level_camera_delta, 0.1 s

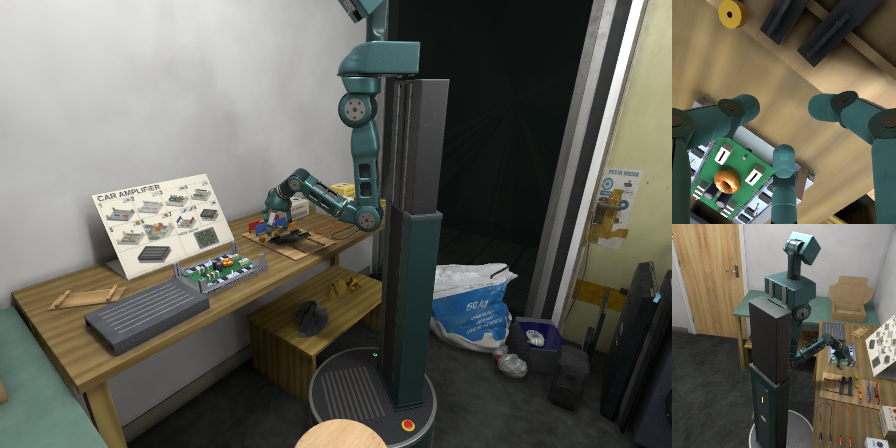R -240 483 1225, -27 96 9, 74 27 -62, 42, tips 0 -29 152, 25 15 153, -26 15 153. Base. Camera 1422, 0 35 94, 100 0 0

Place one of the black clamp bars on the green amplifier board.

R527501530497509488501t500500500i500500500m500500500 B500500500
